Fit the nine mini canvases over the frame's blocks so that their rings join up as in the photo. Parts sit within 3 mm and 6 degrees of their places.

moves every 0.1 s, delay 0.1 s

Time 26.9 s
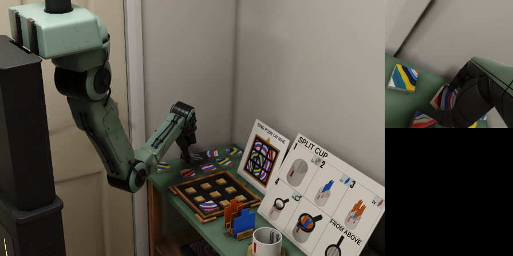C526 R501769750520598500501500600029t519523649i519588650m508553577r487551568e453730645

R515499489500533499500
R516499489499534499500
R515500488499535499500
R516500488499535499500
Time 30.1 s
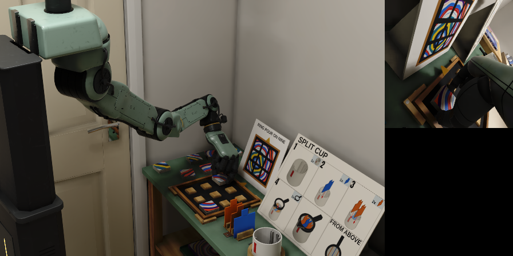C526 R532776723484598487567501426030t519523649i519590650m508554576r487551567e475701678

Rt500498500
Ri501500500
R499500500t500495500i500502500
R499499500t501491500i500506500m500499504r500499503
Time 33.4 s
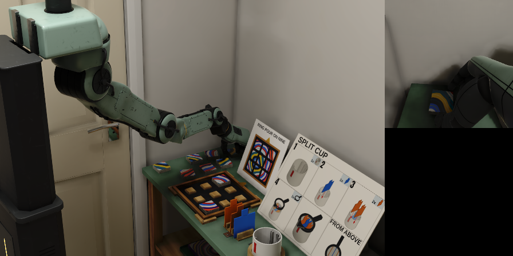C526 R547779776494591540599500516039t519516649i519596650m508553590r487549579e477702676

hold
hold
Rt500501500i500498500
Rt500505500i500494500
Rt500508500i500491500
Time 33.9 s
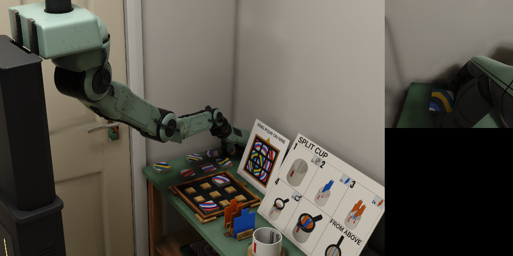C526 R547779776494591540599500516038t519517649i519595650m508553590r487549579e477701676

Rt500510500i500489500
Rt500510500i501489500
Rt501501500i501496499m500500499
Rt501505499i501492498m500500497r500500498
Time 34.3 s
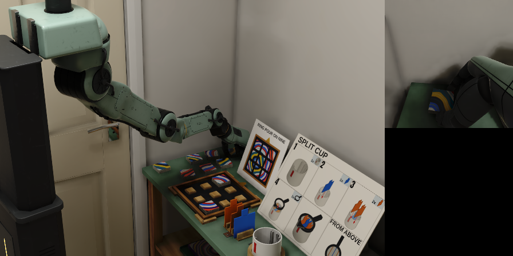C526 R547779777494591540599500516029t519522649i519588651m508553590r487549579e477701676

Rt501509498i501489497m500499496r500500496
Ri501491498m500500496
R500496500t500513498i501489498m500500496r500500497
R499491500500499500500m500500496r500500497
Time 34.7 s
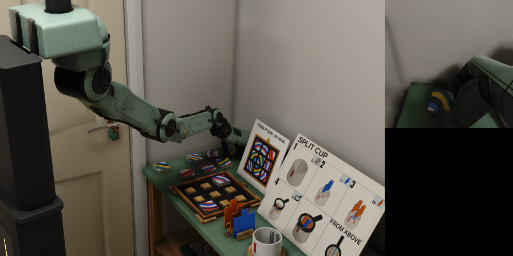C526 R547779776494591540599500516029t520521649i520587650m508552585r487549576e477702676

R498487498500498500500t500512498m500500496r500500497
R496484496500496500500m500500496r500501497
R490486492500491500500t500511498m500500496r500501497
R484489487500486500500
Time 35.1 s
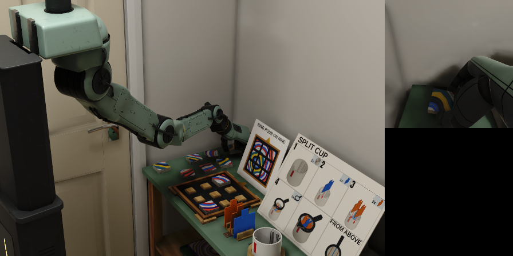C526 R546773775492592539598500521029t520522649i519587650m508553580r487549572e475709670

R481492483500482501500t500511499m500501497r500501497
R479494480500479501500
R477496478501476501500
R476498477501475501500t500512498m500501499r500501499
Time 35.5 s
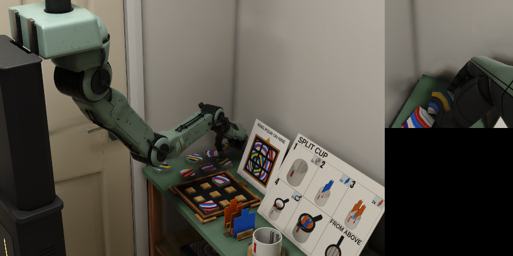C526 R536770767481592535588500548030t520522649i519587650m508553576r487551569e471719658

R478498474500474501500
R479499471500472501500
R481499469500471501500
R484501466500469501500
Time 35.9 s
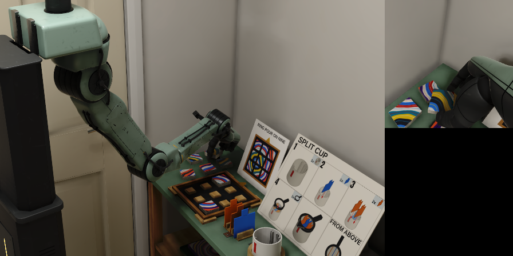C526 R526769754469592525562500579030t519522649i519587650m508554576r487551568e471723649

R488501463500468502500
R491503458500466502500
R494503454500464501500
R498504453499465501500
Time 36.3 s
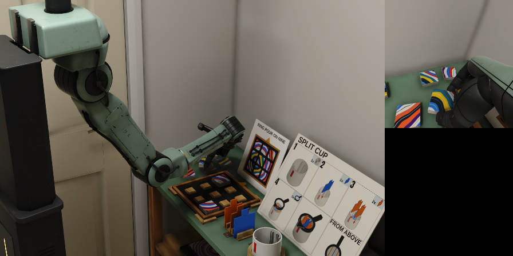C526 R520770736461592507516499599030t519522649i519587650m508554576r487552568e478722645

R501505454499467502500
R502504465499475502500
R502502478499484501500
R501501489498492501500
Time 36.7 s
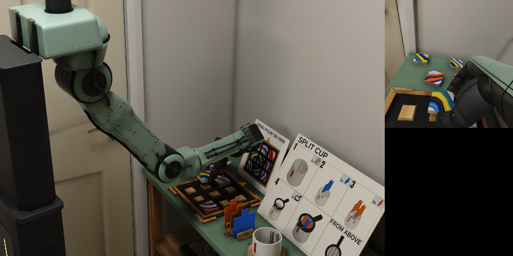C526 R520771718461592490474499597030t519522649i519587650m508554576r487552568e485717646

R500500497499497501500
hold
R500500500499500500500
hold
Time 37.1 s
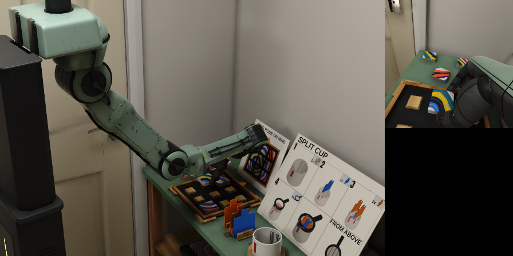C526 R520772716461591488469500595030t519522649i519587650m508554576r487552568e486716646

hold
R499503501
R499506502
R500508501
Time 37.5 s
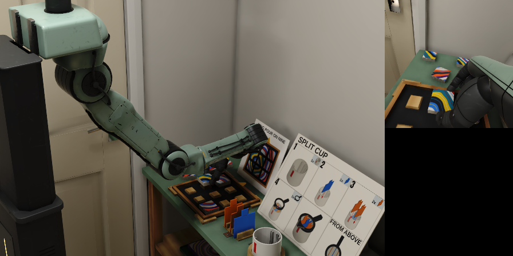C526 R520772717461591487470500595030t519522649i519587650m508554576r487552568e486716647

R500509501
R500507500
R500504500
R500502500
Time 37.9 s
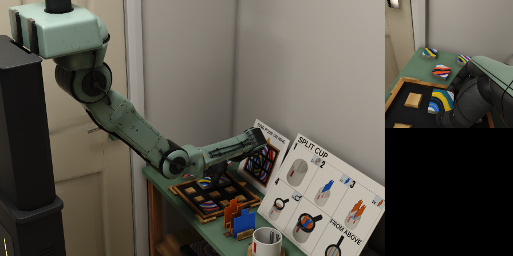C526 R520776717461591487470500595030t519522649i519587650m508554576r487552568e487716647

R500501500
hold
hold
R500501500t500509499i501491499
Rt500503500i501497500
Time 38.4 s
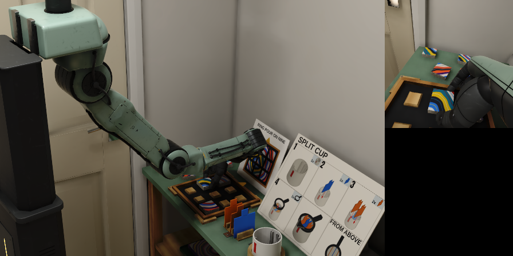C526 R520776717461591487470500595030t519522649i519587650m508554576r487552568e487716647

Rt500499500i500500499
Ri500501500
hold
Rt500499500i500501500
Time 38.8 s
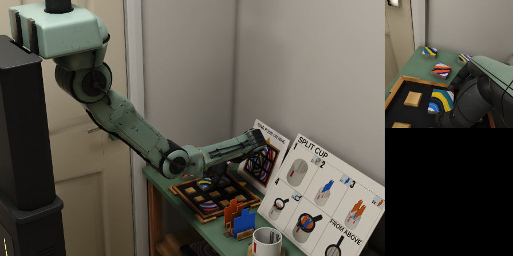C526 R520777717461591487470500595033t519520649i519588650m508554576r487552568e487716647

R500499500t500498500i500503500
R500498500t500494500i500508500m500499503r500499503
R500496500t500496500i500509500m500499507r500499506
R500495500t500499500i500509500m500500507r500499506
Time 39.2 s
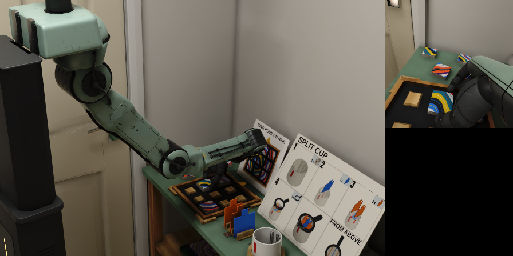C526 R520776717461591487470500595037t519516649i520592650m508554577r487551570e487716647

R500492503500500499500i500507500m500500507r500499506
R499489508500500498500i500501500m500500506r500499505
R499488521502501495500i500497500m500499506r500498505
R500489535503501491500r500499503
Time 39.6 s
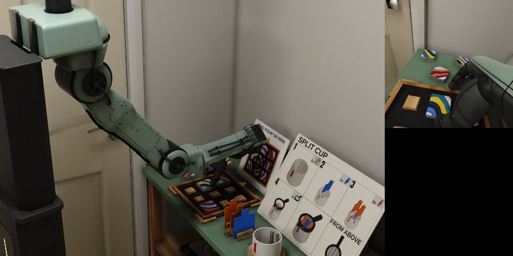C526 R520772720463592488470501595041t519516649i519599650m508553587r487549577e485716649

R500491550504501487500
R500494561505502484500
R500498564505502483500
R500501564505502483500
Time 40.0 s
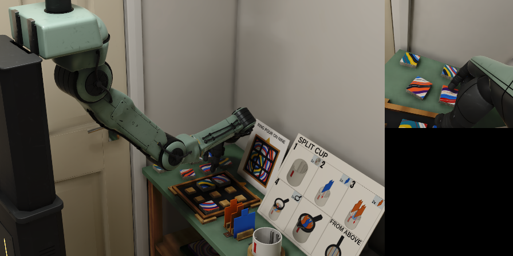C526 R521769744483598494472501596039t519516649i519596650m508553589r487548579e483711660

R500504561506502483500
R500505555506502485500
R500505540504502489500
R500503524503501492500
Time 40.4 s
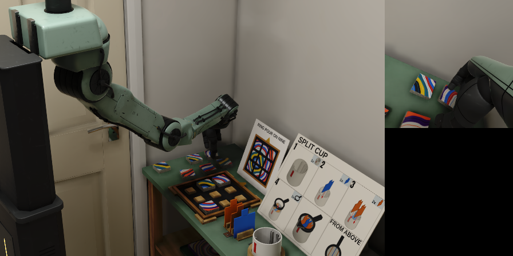C526 R522771769505600500475501597039t519517649i519596650m508553589r487548580e481702673

R500502511
hold
hold
hold
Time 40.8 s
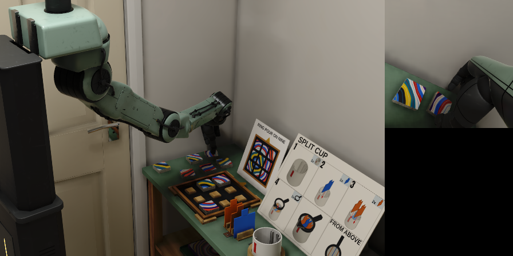C526 R522771774510600502475500597039t519516649i519596650m508553589r487548580e480701675

R500505500
R500511500
R500514500500501500500
R500514500
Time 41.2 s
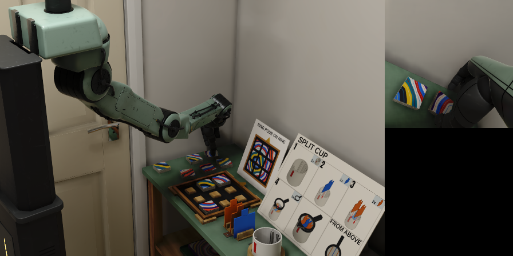C526 R522775774510600502475500597039t519516649i519596650m508553589r487548580e481700675

R500511500
R500507500
R500503501
hold
